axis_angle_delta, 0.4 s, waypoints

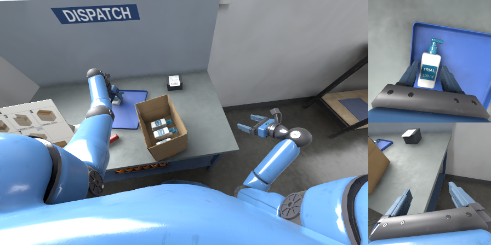R 492 -290 129, 63 53 -57, 65 -76 0, 94. L 666 557 34, 19 1 -98, 3 -100 0, 57. Base. Camera 100 8 687, 53 6 -85, 11 -99 0

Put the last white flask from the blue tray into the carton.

right position: 0.0 0.0 0.0
left position: 0.0 0.0 -0.8; rotation: 0.55 -0.83 0.08 0.1
base: 0.0 0.0 0.0
